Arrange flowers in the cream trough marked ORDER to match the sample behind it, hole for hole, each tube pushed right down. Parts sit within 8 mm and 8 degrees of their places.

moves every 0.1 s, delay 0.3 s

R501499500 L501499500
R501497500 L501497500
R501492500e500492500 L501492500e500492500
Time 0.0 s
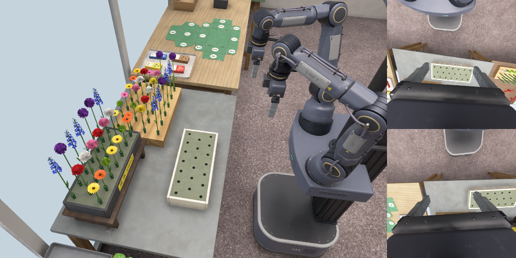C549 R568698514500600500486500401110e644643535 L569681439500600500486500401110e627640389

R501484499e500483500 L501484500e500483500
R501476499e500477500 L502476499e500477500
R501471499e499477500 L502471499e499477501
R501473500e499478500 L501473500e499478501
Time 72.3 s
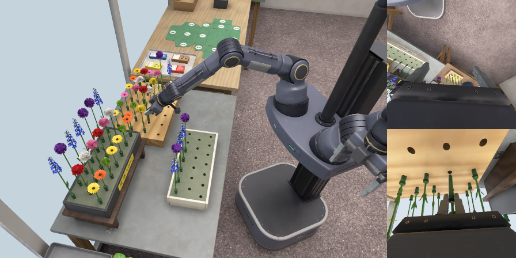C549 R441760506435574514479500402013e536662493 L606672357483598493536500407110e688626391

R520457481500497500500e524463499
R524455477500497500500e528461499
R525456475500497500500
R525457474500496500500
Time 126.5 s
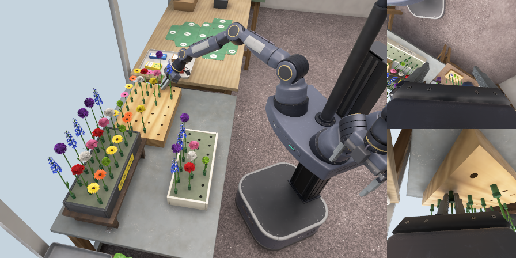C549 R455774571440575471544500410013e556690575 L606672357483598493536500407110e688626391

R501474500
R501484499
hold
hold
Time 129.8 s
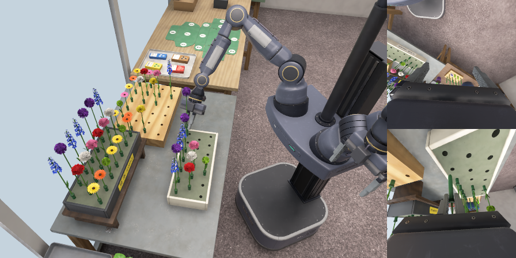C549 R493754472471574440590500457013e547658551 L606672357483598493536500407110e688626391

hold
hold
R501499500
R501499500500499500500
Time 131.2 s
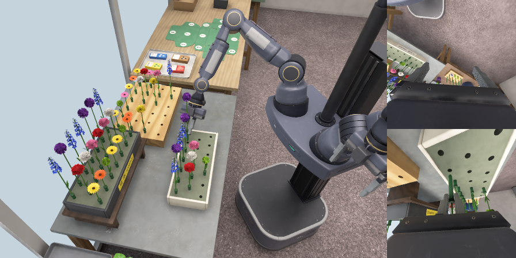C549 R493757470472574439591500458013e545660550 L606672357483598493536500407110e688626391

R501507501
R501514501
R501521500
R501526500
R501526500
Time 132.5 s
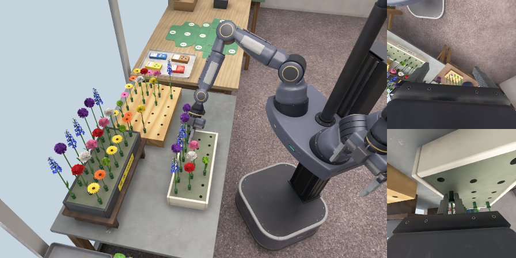C549 R493774470471574439591500458013e540675552 L606672357483598493536500407110e688626391

hold
hold
hold
hold
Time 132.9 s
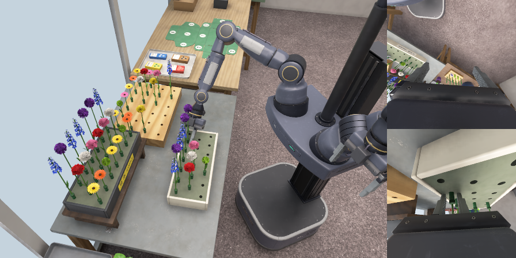C549 R493775470471574439591500458026e540675552 L606672357483598493536500407110e688626391

hold
hold
hold
hold
R502495504
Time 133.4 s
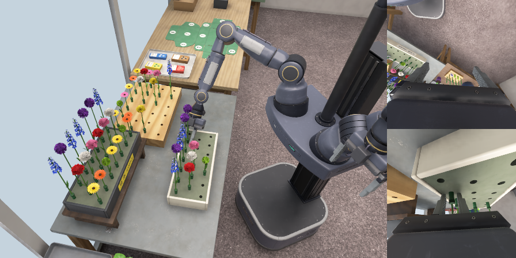C549 R493775470471574439591500458026e540675552 L606672357483598493536500407110e688626391

R505490509
R508480516
R511472522
R515464526
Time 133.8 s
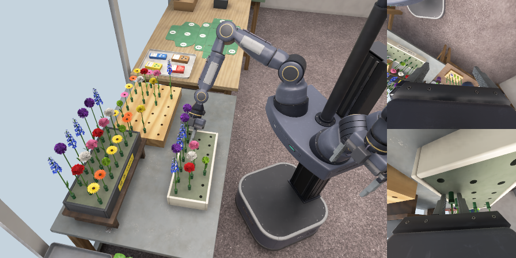C549 R493774470471574439591500458026e540675552 L606672357483598493536500407110e688626391

R519462526500500499500
R524460519
R529460510
R531462504
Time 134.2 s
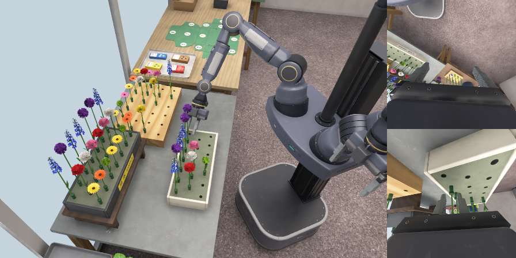C549 R497764479471574439591501458026e548665559 L606672357483598493536500407110e688626391

R528467501
R521476500
R514484500
R507493500
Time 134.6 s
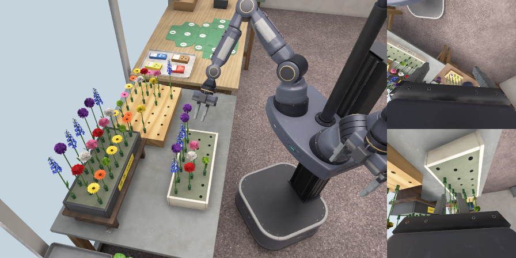C549 R508748484472574440591500458026e562651563 L606672357483598493536500407110e688626391

hold
hold
hold
hold
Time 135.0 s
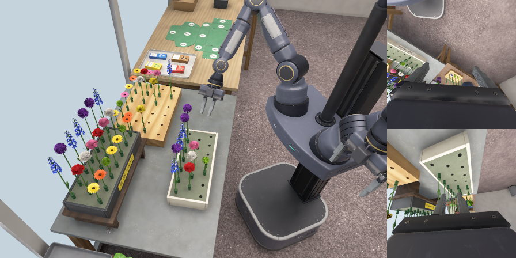C549 R514740484472574440591500458026e569644563 L606672357483598493536500407110e688626391

hold
B506496500
B516490500
B527482500
R497501501500500500500 B537475500
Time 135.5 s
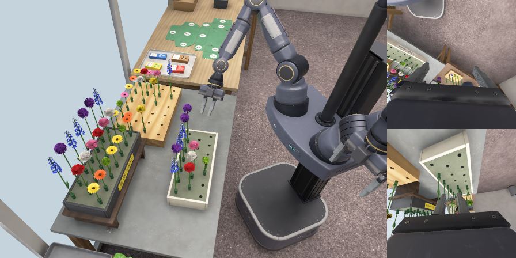C549 R514741484472574439591500458026e569644563 L606672357483598493536500407110e688626391

B546469500
B551466500
B555464500
B555464500
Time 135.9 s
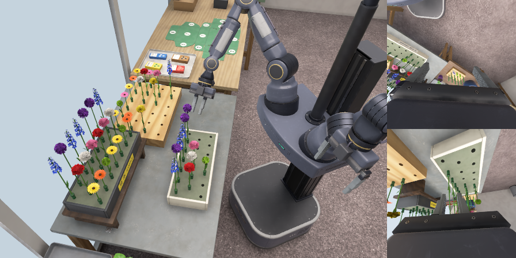C549 R501740487471574439591500458026e557644566 L593672360482598493536500407110e677626393

B554465500
B550467500
B542472500
B532478500
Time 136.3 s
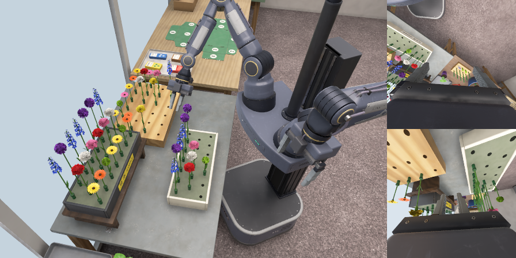C549 R474740493472574439591500458026e532644571 L566672365483598493536500407110e651626399

B522485500
B511493500
hold
hold
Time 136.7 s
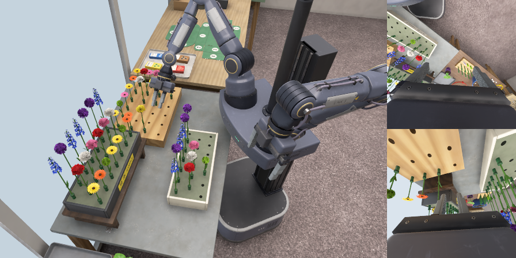C549 R455741497472574439591500458026e511644576 L547672370483598493536500407110e630627403

hold
hold
R496497504501499499500
R492494510503498498500
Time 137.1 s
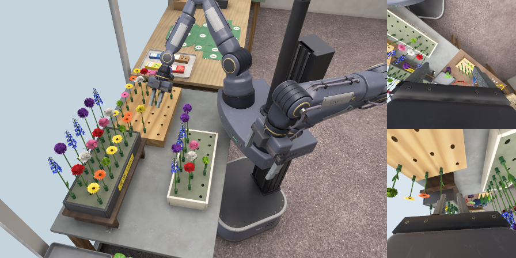C549 R454740497472574439591500458026e508644577 L546672370482598493536500407110e627627404

R484488520505495496500
R477483530507494494500
R476480541507494495500
R478479548505495496500
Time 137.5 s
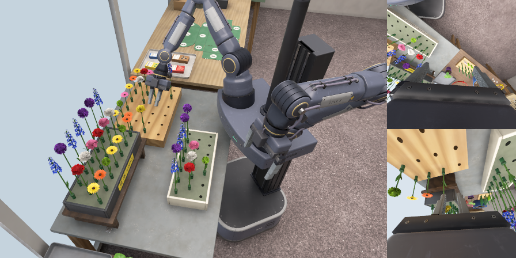C549 R451739500475577441592499460026e508643576 L545672370483598493536500407110e627626404

R484481553503496497500
R488483555501497498500
R492486557
R494489558499500499500
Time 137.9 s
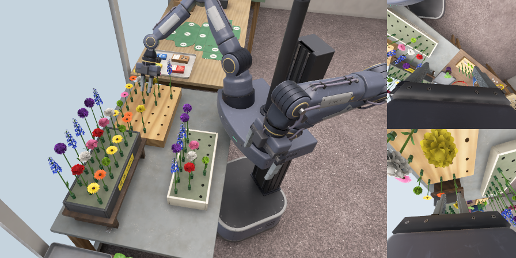C549 R442731517485583446594496467026e511641576 L545672370483598493536500407110e627626404

R495493556498500500500
R496497558497500501500
R496503558496501501500
R496509556495502502500
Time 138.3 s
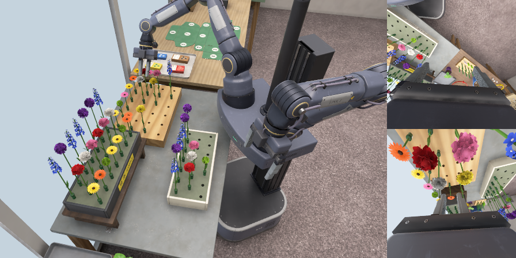C549 R438726540487583445595494469026e515642580 L545672370483598493536500407110e627626404

R495517555495502502500
R495524551495501503500
R493533547495501504500
R492539540495501504500
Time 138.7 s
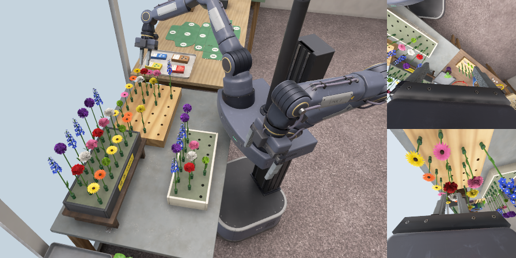C549 R436728564484579440594494468026e517650588 L545672370483598493536500407110e627626404

R489545532495501504500
R486548523495501504500
R485549514496501504500
R485547506496500504500
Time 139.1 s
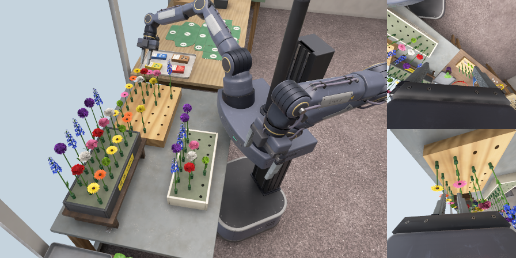C549 R433742583480573435594496467026e514667596 L545672370483598493536500407110e627626404

R488535499 L502500499
R492521495499500502500
R497507496
R500502497
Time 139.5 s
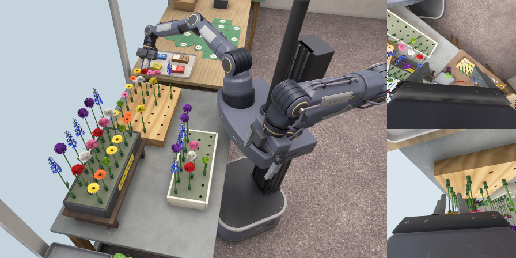C549 R427762588476567430594499467026e507689597 L545672370483598493536500407110e627626404

hold
hold
hold
hold
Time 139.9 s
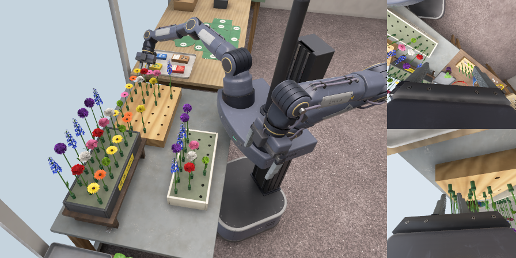C549 R426766587476567430594500467026e504695596 L546672370483598493536500407110e627626404

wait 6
R496506492
R492513485
R491518479
R493519480500500500490
R496514485
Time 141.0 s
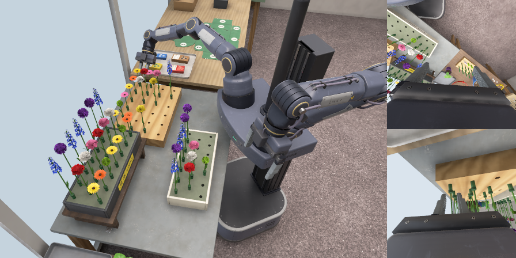C549 R425766586475567430594500467026e504695595 L546672370483598493536500407110e627626404

R498507492
R500502496
hold
hold
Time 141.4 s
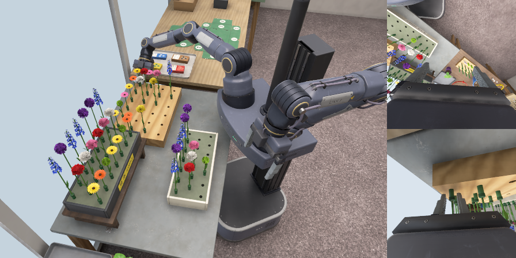C549 R422774578476567430594500467026e501699593 L545672370483598493536500407110e627626404

hold
hold
hold
R500499500500500500497
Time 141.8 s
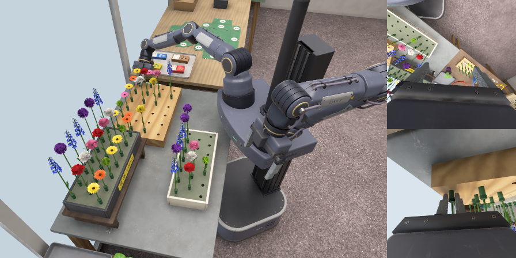C549 R421775577476567430594500467016e501699593 L546672370483598493536500407110e627626404

hold
hold
hold
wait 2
R501494500
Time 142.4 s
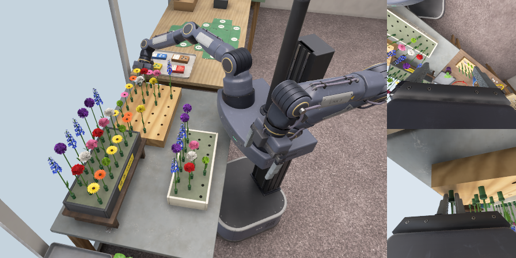C549 R421775577476567430594499467014e500700593 L546672370483598493536500407110e627626404

R501486500
R501476500e507485506
R501468499
R501468499
R501474499
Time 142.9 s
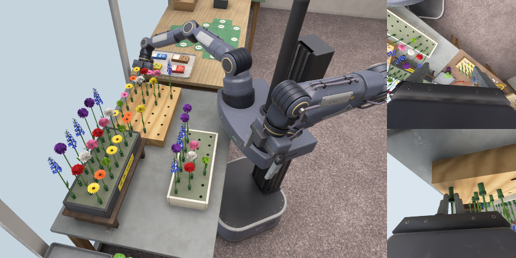C549 R421771577476567430594500467013e501698593 L545672370483598493536500407110e627626404

R501484500
R501493500
hold
hold
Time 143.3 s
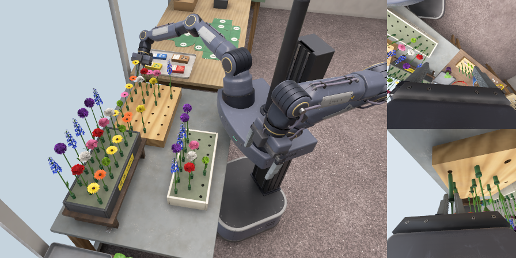C549 R421760577476567430594500467013e503690595 L546672370483598493536500407110e627626404

R501492499
R501484498
R502469496
R503458493
R503450488
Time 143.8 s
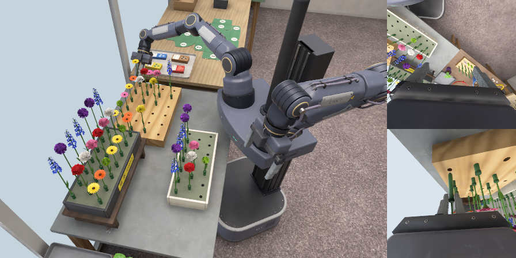C549 R421759577476567430594500467013e504688595 L545672370483598493536500407110e627626404

R503447482
R503448475
R503451470
R504456464500499500500
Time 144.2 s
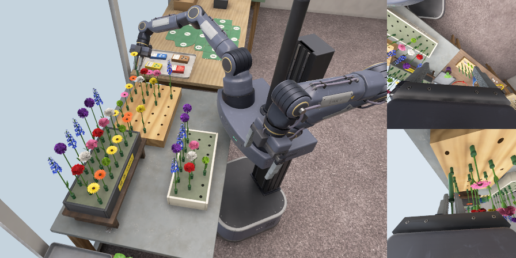C549 R422743575476567430594500467013e507677595 L546672370483598493536500407110e627626404

R505460459
R508468455500498500500
R510472452
R514479449499498500500
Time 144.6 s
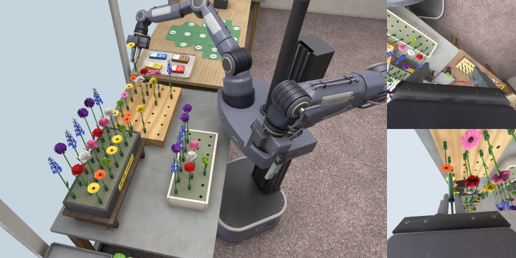C549 R423723563476567430594500467013e511661591 L546672370483598493536500407110e627626404

R517485448499498500500
R520491447
R522496448500498500500e508484490
R524500448e506487491
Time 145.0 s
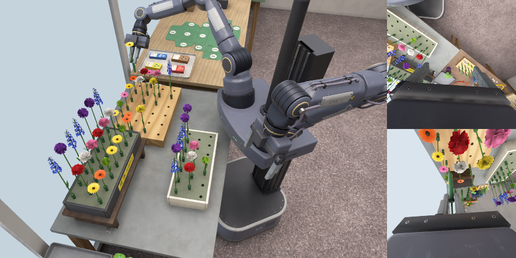C549 R426712543477567429595500469013e514649586 L546672370483598493536500407110e627626404

R525504450500498500500
R526506450500498500500
R526507450500498501500
R525507454
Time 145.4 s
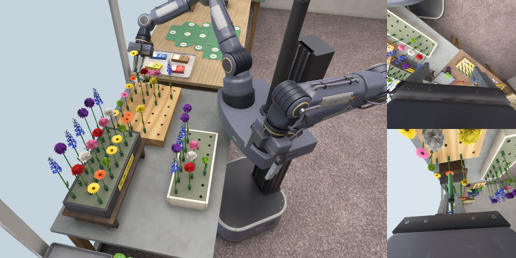C549 R434710522479567429596500471013e517642581 L546672370483598493536500407110e627627404

R524507458500499500500
R518506469
R511504480
R505501491
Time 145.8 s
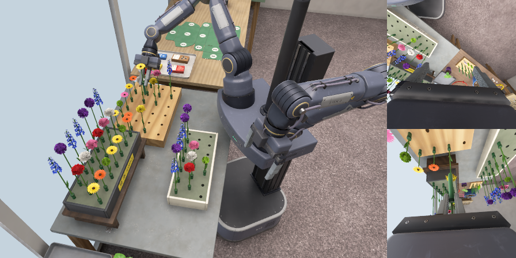C549 R444713501480567429596500474013e517638577 L546672370483598493536500407110e627626404

R503500498
hold
hold
hold
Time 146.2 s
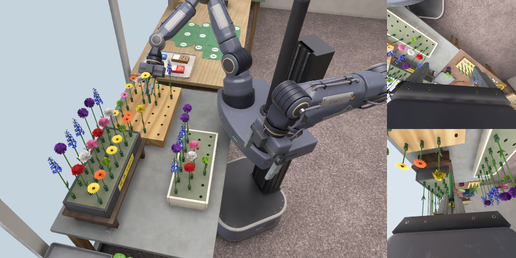C549 R449716492481567428597500474013e515637575 L546672370483598493536500407110e627626404

hold
hold
R500500501
hold
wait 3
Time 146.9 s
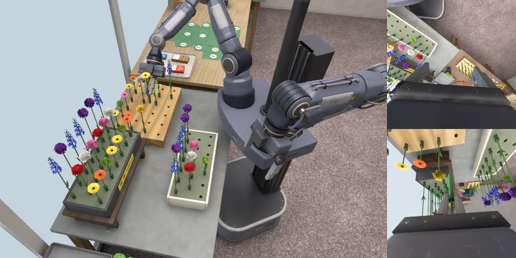C549 R449716492481567428597500474013e515637575 L546672370483598493536500407110e627626404

B498500500
B497500500
B495500500
B494500500
B492500500
B491500500
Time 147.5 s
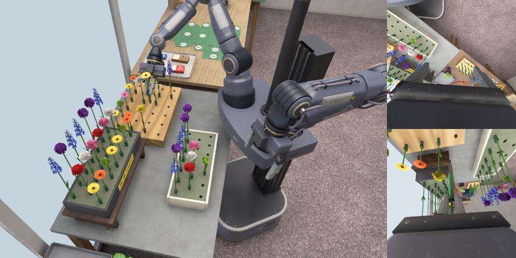C549 R450716492481567428597500474013e515637575 L546672370483598493536500407110e628626404

B490500500
B489500500
B489500500
B489500500
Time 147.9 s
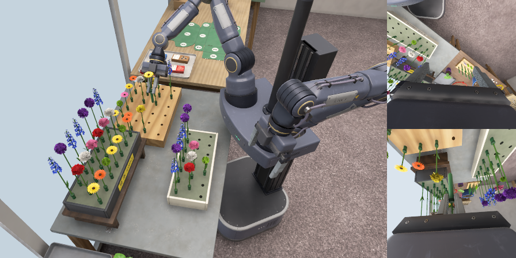C549 R453716493481567428597500474013e518637576 L549672371483598493536500407110e630626405

B490500500
B490499500
B490499500
B491500500
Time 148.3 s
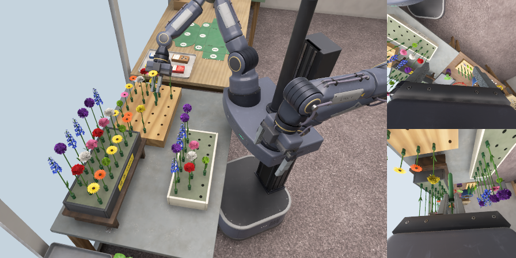C549 R457716495481567428597500474013e522637578 L554672373483598493536500407110e635626407

B493500500
B495500500
B496500500
hold
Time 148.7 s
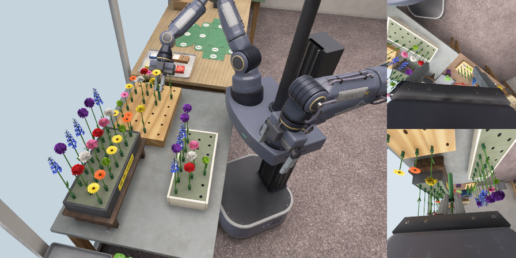C549 R461716497481567428597500474013e526637580 L557672375483598493536500407110e638626408

B497500500
B488500500
B473499500
B458499500
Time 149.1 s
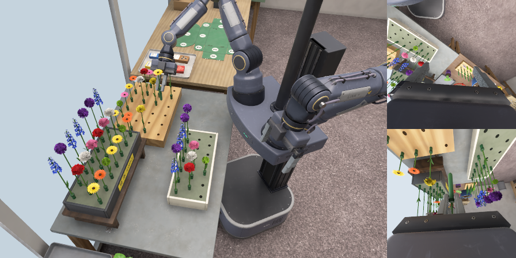C549 R462716497481567428597500474013e528637580 L559672375482598493536500407110e640626409

B448499500
B443499500
B443499500
B453499500
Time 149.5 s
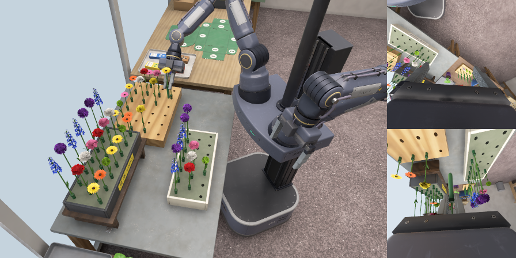C549 R476715503481567428597500474013e542637586 L573671381482598493536500407110e654627415

B466499500
B482499500
B489498500
B484494501
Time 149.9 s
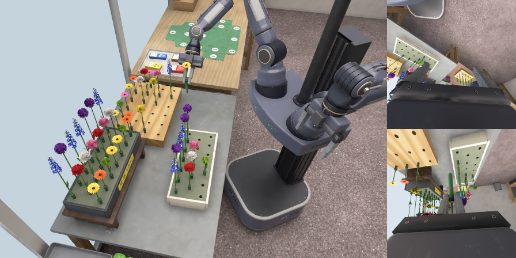C549 R494715510481567428597500474013e557637592 L591671388482598493536500407110e669626421

B469488501
B455483500
B448481500
B447481500
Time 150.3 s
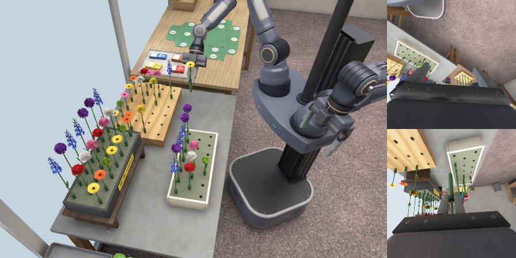C549 R498716513481567429597500474013e563638596 L594672391483598494536500407110e676626425

B453483501
B464487500
B480493500
hold
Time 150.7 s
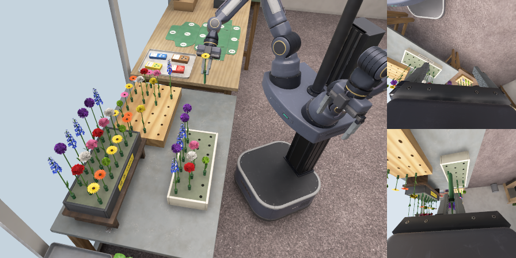C549 R516715529481567428597500474013e579637610 L613671407482598493536500407110e692627439

hold
hold
hold
hold
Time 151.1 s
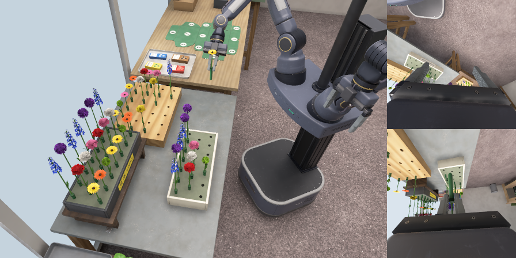C549 R522716534481567428597500474013e587638617 L618672412482598493536500407110e700626446

hold
hold
hold
R500501494
